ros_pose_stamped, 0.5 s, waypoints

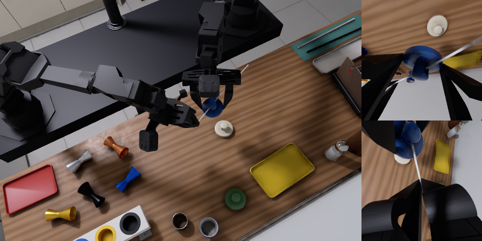R 493 15 169, 33 56 -76, 73 36 58, 1. L 462 87 160, 37 -15 -92, 53 85 7, 59. Camera 792 -131 826, -44 16 -88, 46 89 -7
right_pose: {position: {x: 0.4929, y: 0.0155, z: 0.1691}, orientation: {x: 0.448, y: 0.825, z: 0.345, w: 0.011}}
right_gripper: {position: 0.0009}
left_pose: {position: {x: 0.4616, y: 0.0870, z: 0.1597}, orientation: {x: 0.276, y: 0.939, z: -0.020, w: 0.204}}
left_gripper: {position: 0.0591}

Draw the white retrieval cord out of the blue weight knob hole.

right_pose: {position: {x: 0.4935, y: 0.0165, z: 0.1678}, orientation: {x: 0.448, y: 0.825, z: 0.345, w: 0.011}}
right_gripper: {position: 0.0000}
left_pose: {position: {x: 0.4615, y: 0.0872, z: 0.1593}, orientation: {x: 0.277, y: 0.939, z: -0.020, w: 0.202}}
left_gripper: {position: 0.0548}
